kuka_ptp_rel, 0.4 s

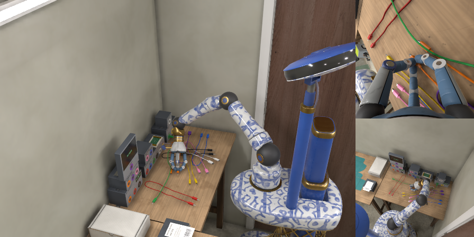R joints 48 56 37 85 5 65 60, 528 -63 861, -8 63 -77, 11 -76 -64, 2, tips 0 -5 143, 11 2 146, -10 2 146. Torso joints 508. Base. Camera 140 1453 2189, 20 -82 -54, -98 -21 -4

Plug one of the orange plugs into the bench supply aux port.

PTP_REL {A1 0.43, A2 -1.95, A3 0.29, A4 -0.94, A5 0.73, A6 2.69, A7 0.42}
GRIP(0.8)
SET_thumb({thumb_x 0.0, thumb_y -2.3, thumb_z 2.3})
SET_index({index_x -2.0, index_y 0.1, index_z -1.0})
SET_middle({middle_x 1.1, middle_y 0.0, middle_z -1.0})
